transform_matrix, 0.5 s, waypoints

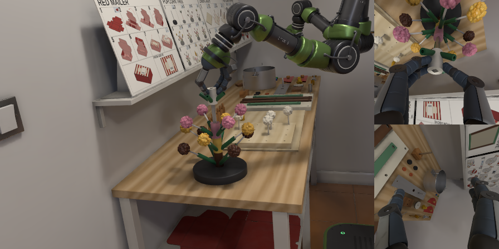R 458 -505 308, 68 -52 -52, 41 -31 86, 126, tips 0 -75 146, 12 74 147, -12 74 147. L 539 479 285, 31 -30 -90, 64 76 -3, 20, tips 0 18 144, 12 -18 145, -12 -20 146. Base. Camera 191 1496 507, 38 -88 -29, -92 -36 -12
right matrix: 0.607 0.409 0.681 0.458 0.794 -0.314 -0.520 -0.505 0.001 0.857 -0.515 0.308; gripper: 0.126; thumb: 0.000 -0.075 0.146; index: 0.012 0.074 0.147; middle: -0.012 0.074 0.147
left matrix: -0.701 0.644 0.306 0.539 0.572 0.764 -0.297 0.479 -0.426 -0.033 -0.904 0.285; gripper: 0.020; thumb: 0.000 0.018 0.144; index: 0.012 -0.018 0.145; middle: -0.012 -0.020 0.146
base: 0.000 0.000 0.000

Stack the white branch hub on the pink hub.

right matrix: 0.607 0.409 0.681 0.458 0.794 -0.313 -0.520 -0.505 0.000 0.857 -0.515 0.308
left matrix: -0.701 0.644 0.307 0.540 0.572 0.764 -0.297 0.480 -0.426 -0.032 -0.904 0.279; gripper: 0.005; thumb: 0.000 -0.002 0.135; index: 0.012 0.001 0.139; middle: -0.012 0.001 0.137
